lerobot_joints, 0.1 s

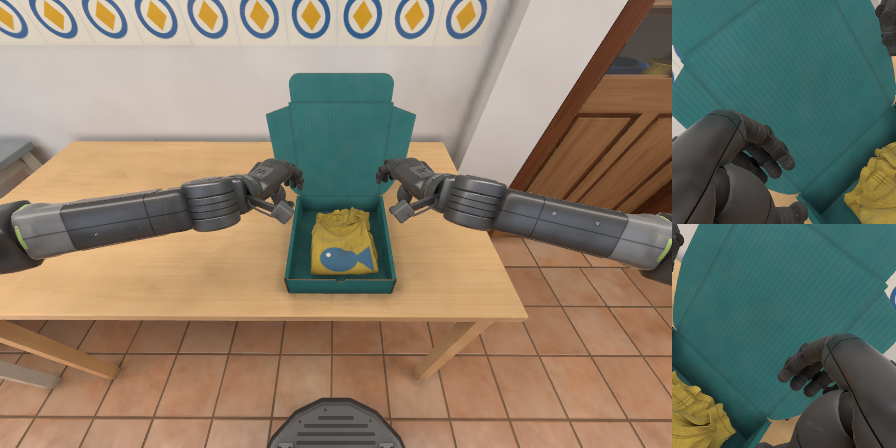R joints 81 52 -87 119 25 -48 70, 536 -116 179, 40 21 -89, 84 30 44, 59, tips 15 10 124, 21 83 125, 4 84 125, -12 84 121, -27 86 109. L joints 85 49 -93 118 23 -49 76, 535 95 177, 40 -21 -89, -84 30 -45, 30, tips 15 -24 124, 21 -69 125, 4 -69 125, -13 -70 122, -28 -72 109. Torso joints 285. Base. Head 0 46. Camera 95 0 573, 66 0 -75, 0 -100 0
{"right_j1.pos": 80.9, "right_j2.pos": 52.4, "right_j3.pos": -87.1, "right_j4.pos": 118.6, "right_j5.pos": 25.1, "right_j6.pos": -48.0, "right_j7.pos": 70.5, "right_grip.pos": 61, "right_thumb_x.pos": 15.0, "right_thumb_y.pos": 9.9, "right_thumb_z.pos": 124.5, "right_index_x.pos": 20.7, "right_index_y.pos": 83.3, "right_index_z.pos": 125.4, "right_middle_x.pos": 3.9, "right_middle_y.pos": 83.5, "right_middle_z.pos": 124.9, "right_ring_x.pos": -12.4, "right_ring_y.pos": 83.9, "right_ring_z.pos": 121.5, "right_little_x.pos": -27.5, "right_little_y.pos": 85.7, "right_little_z.pos": 108.9, "left_j1.pos": 85.5, "left_j2.pos": 49.1, "left_j3.pos": -92.9, "left_j4.pos": 118.2, "left_j5.pos": 22.6, "left_j6.pos": -49.3, "left_j7.pos": 76.5, "left_grip.pos": 31, "left_thumb_x.pos": 14.9, "left_thumb_y.pos": -24.3, "left_thumb_z.pos": 124.5, "left_index_x.pos": 21.1, "left_index_y.pos": -68.9, "left_index_z.pos": 125.1, "left_middle_x.pos": 3.8, "left_middle_y.pos": -69.5, "left_middle_z.pos": 125.0, "left_ring_x.pos": -12.6, "left_ring_y.pos": -70.0, "left_ring_z.pos": 122.0, "left_little_x.pos": -27.7, "left_little_y.pos": -71.8, "left_little_z.pos": 109.2, "t1.pos": 284.9, "forward.pos": 0.0, "left.pos": 0.0, "turn_left.pos": 0.0, "pan.pos": 0.0, "tilt.pos": 45.7}

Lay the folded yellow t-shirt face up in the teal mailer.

{"right_j1.pos": 80.8, "right_j2.pos": 51.9, "right_j3.pos": -87.1, "right_j4.pos": 118.3, "right_j5.pos": 25.2, "right_j6.pos": -48.2, "right_j7.pos": 70.5, "right_grip.pos": 60, "right_thumb_x.pos": 15.0, "right_thumb_y.pos": 10.8, "right_thumb_z.pos": 124.5, "right_index_x.pos": 20.7, "right_index_y.pos": 82.2, "right_index_z.pos": 125.4, "right_middle_x.pos": 3.9, "right_middle_y.pos": 82.5, "right_middle_z.pos": 124.9, "right_ring_x.pos": -12.3, "right_ring_y.pos": 83.3, "right_ring_z.pos": 121.4, "right_little_x.pos": -27.5, "right_little_y.pos": 84.2, "right_little_z.pos": 108.9, "left_j1.pos": 85.5, "left_j2.pos": 48.7, "left_j3.pos": -93.0, "left_j4.pos": 118.0, "left_j5.pos": 22.9, "left_j6.pos": -49.5, "left_j7.pos": 76.3, "left_grip.pos": 32, "left_thumb_x.pos": 14.9, "left_thumb_y.pos": -23.3, "left_thumb_z.pos": 124.5, "left_index_x.pos": 21.1, "left_index_y.pos": -69.9, "left_index_z.pos": 125.1, "left_middle_x.pos": 3.8, "left_middle_y.pos": -69.8, "left_middle_z.pos": 124.8, "left_ring_x.pos": -12.6, "left_ring_y.pos": -71.0, "left_ring_z.pos": 122.0, "left_little_x.pos": -27.7, "left_little_y.pos": -72.9, "left_little_z.pos": 109.2, "t1.pos": 284.9, "forward.pos": 0.1, "left.pos": 0.1, "turn_left.pos": 0.0, "pan.pos": 0.0, "tilt.pos": 45.7}
